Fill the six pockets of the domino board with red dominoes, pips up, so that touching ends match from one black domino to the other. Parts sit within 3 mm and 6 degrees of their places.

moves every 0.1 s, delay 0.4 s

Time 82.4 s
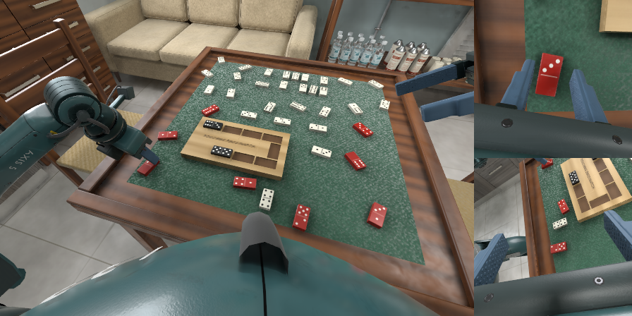C550 R562546317416553515534529589110e627562251 L443601338515595528588500453042e383576274 E505550

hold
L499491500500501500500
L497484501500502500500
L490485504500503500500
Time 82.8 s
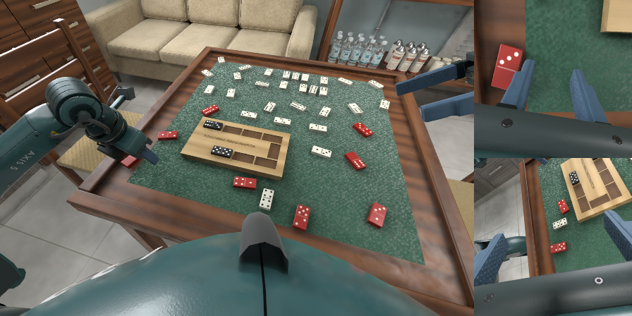C550 R562546317416553515534529589110e627562251 L443601338515595528588500453042e383576274 E505550

L483493506500504500500
L479502508500504500500
L479510507500503500500
L481513507500503500500
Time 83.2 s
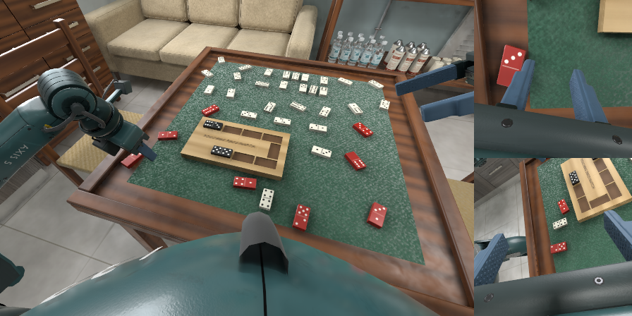C550 R562547317416553515534529589110e627562251 L441596339516595528587500450042e383574275 E505550

L483511506501503500500
L489507504
hold
hold
